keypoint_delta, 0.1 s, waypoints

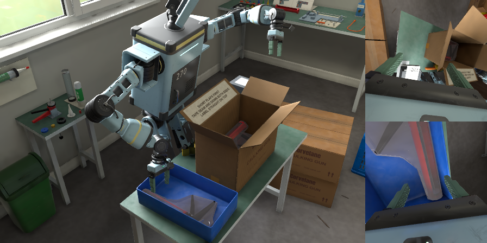R -144 1180 1175, -3 96 -28, -59 -24 -77, 86. L 485 831 1824, -4 88 -48, -57 -41 -71, 110. Base. Camera 1293, -2 57 82, 100 3 0

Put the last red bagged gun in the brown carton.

R496544494501500499501501499 L500500500 B500500499
